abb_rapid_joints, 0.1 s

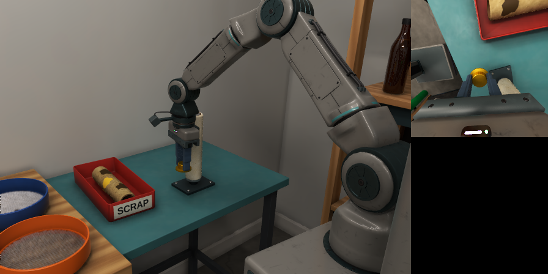R joints 2 42 16 92 -15 47 -66, 612 92 136, 0 0 -100, 100 -6 0, 32. Torso joints 512. Camera -271 608 603, 78 -52 -35, -55 -84 3
MoveAbsJ [1.8,42.4,16.3,92.2,-14.8,47.3,-66.2], vmax, fine, tool0;
g_MoveTo 32.3;
Set_torso [512.2];

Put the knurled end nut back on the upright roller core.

MoveAbsJ [7.7,40.5,23.9,87.1,-18.2,56.0,-89.5], vmax, fine, tool0;
g_MoveTo 0.0;
